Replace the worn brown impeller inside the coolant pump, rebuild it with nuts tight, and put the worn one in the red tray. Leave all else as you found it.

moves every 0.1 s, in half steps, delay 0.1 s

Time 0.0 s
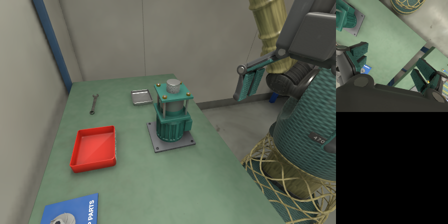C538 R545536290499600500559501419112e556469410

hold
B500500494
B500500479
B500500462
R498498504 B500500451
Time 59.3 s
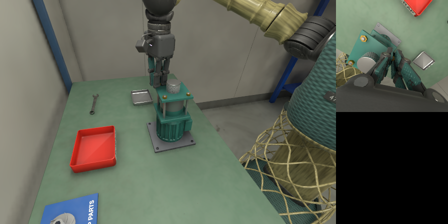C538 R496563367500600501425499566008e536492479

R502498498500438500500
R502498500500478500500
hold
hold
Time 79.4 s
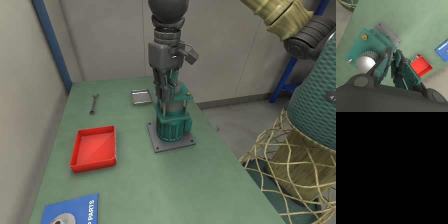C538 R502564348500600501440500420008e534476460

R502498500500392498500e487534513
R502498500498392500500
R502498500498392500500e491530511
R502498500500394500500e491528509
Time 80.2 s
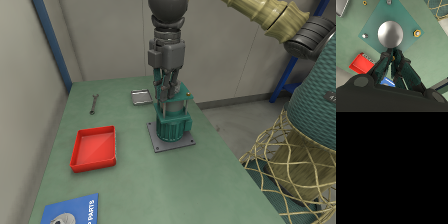C538 R502564348500600501581500441008e530487464

R502496500500392500500e492524505
R502496500500394500500
R502496498500396500500e495520506
R502496498498396500500
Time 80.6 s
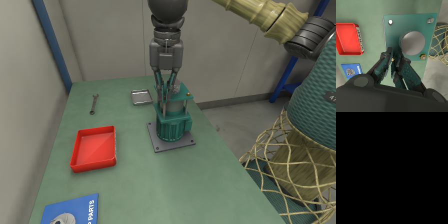C538 R502564348500600501599500517008e529492464

R502496500498396500500e494522504
R502496500500398500500
R502496500500398500500e494520501
R502496498500398500500
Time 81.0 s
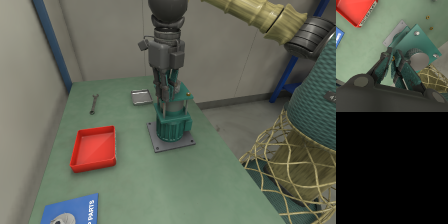C538 R502564348500600501559500581008e528496465

R502496498500398500500e496514502
R502496498500398500500
R502496498500398498500e494520502
R502496500500398498500
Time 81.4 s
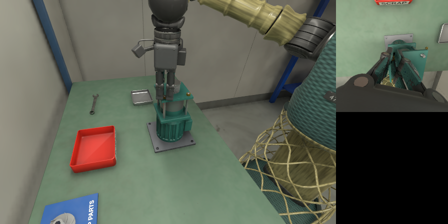C538 R502564348500600501487499599008e527499465

R502496500500398500500
R502496500498398500500e496518500
R502496498500398500500
R502496498500402500500
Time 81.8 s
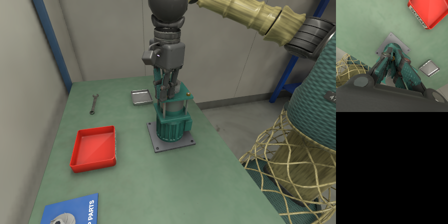C538 R502564348500600501422499563008e526502466

R502496498500432500500e498510502
R502496498500472500500
hold
hold
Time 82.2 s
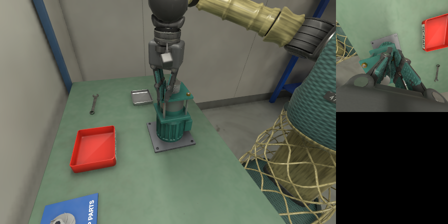C538 R502564348500600501404499527008e525504466

R502496498500500500510
R502496500500500500508
hold
hold
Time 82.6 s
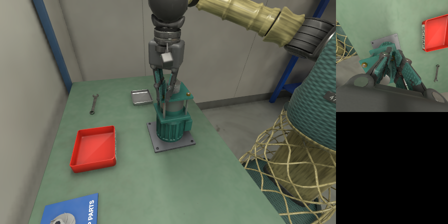C538 R502563348500600501404499527016e526504466

R500502498500516500500
R500502498500554500500
R500500500500588500500e502490500
R502498500500600500500
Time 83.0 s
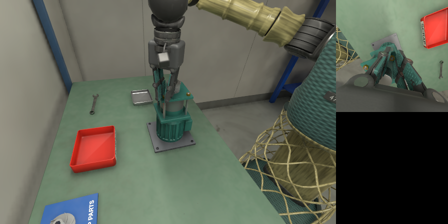C538 R502564348500600501414499551016e526502466

R502500500500602500500e502492500
R500500500500604500500
R500498500500606500500
R500498498500606500500e504484498
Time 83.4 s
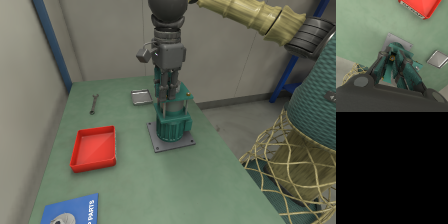C538 R502564348500600501474500597016e527499466

R502500498500606500500
R502500500500606500500e504488498
R502498500500606500500
R502498500502606500500e506480498
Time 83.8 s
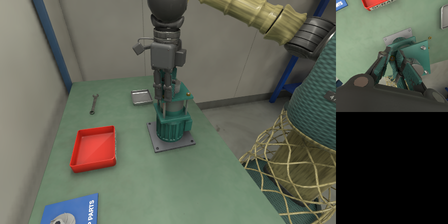C538 R502564348500600500551500586016e528496465

R500498498502606500500e504482496
R500500498502608500500
R500500500500606502500e506482496
R502498500500606502500
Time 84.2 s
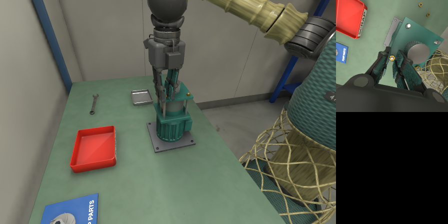C538 R502564348500600501597500524016e529491464

R502500500500606500500e506482498
R500498498500606500500
R500500500500606500500e508480495
R500498500500606500500
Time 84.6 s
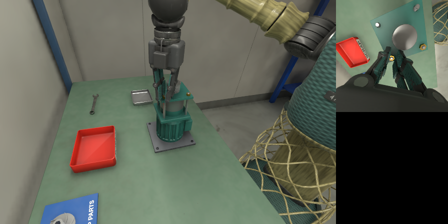C538 R502564348500600500585500448016e530487464

R502498500500606500500e507478493
R502498498502606500500
R502502500500606500500e507478491
R500498498500606500500
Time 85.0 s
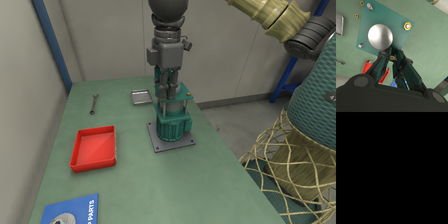C538 R502564348500600501523501403016e532481462

R500498500500606500500e509476491
R500498498500606500500
R502500500500606500500e509474491
R500498500500574500500
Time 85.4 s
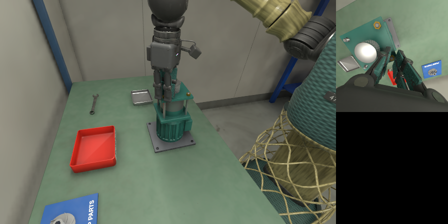C538 R502564348500600500447500415016e535475460

R500500500500532500500
hold
hold
R502498500500498500484
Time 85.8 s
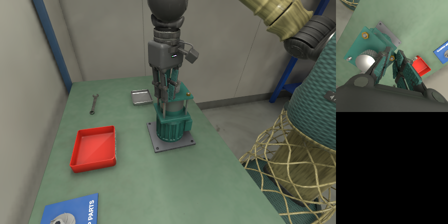C538 R502564348500600500428500431016e535474460

hold
hold
hold
hold
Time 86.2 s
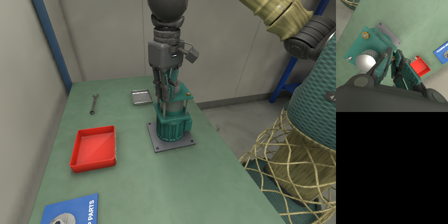C538 R502564348500600500429500430008e535474460

R502500498500470500500
R502500498500426500500e491522507
R502500500500400500500e487534509
R502500500500394500500
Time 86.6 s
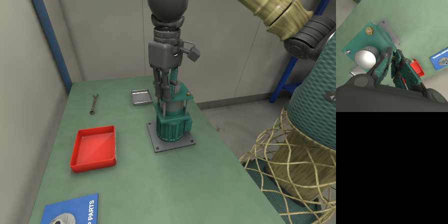C538 R502564348500600501457501410008e534478461

R502500500500392500500e489530509
R502500498500392500500
R502500500500394500500e491528509
R502500500500394500500
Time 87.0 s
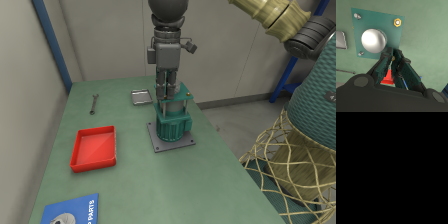C538 R502564348500600501534501406008e531483463

R502500500500394498500e491528509
R502500500500394498500
R502500498500394500500e493524507
R502500498500394500500
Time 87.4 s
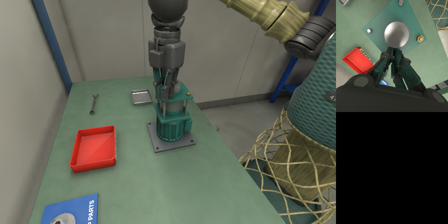C538 R502564348500600501591501458008e530488464

R502500500500392498500e493526507
R502500500500394498500
R502500500500394500500e494520504
R502500500500394500500
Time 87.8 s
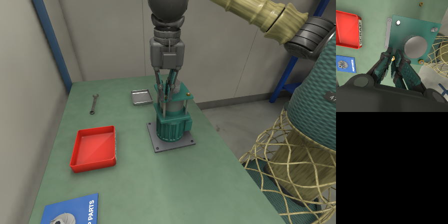C538 R502563348500600501593500536008e528493465

R502500500500394498500e492526505
R502500500500394498500
R502500500500394498500
R502500498498394500500e496518504
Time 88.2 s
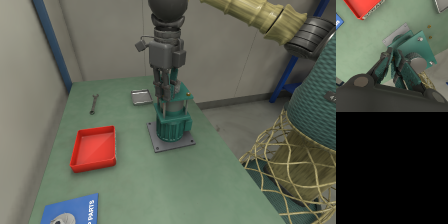C538 R502563348500600501540499592008e527496465

R502500498500394500500
R502500500500396498500e494520502
R502500500500398498500
R502500500500398498500e496516502
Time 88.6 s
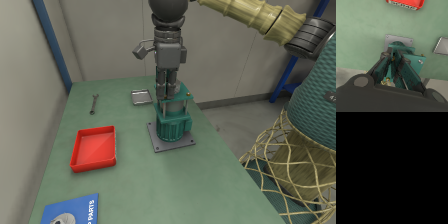C538 R502563348500600501464499593008e526500466

R502500500500398500500e496518502
R502500498500400500500
R502500498500406498500e496516502
R502500498500440498500
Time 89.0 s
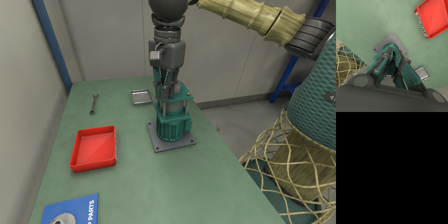C538 R502563348500600501410499544008e526503466

R502500500500478500500
hold
hold
R502500498500500500510
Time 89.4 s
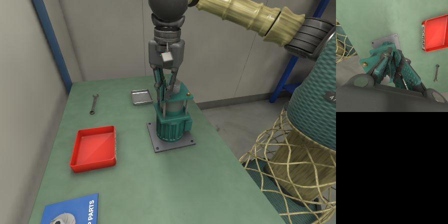C538 R502563348500600501404499527008e526504466

R502500498500500500508
hold
hold
R500498500500508500500
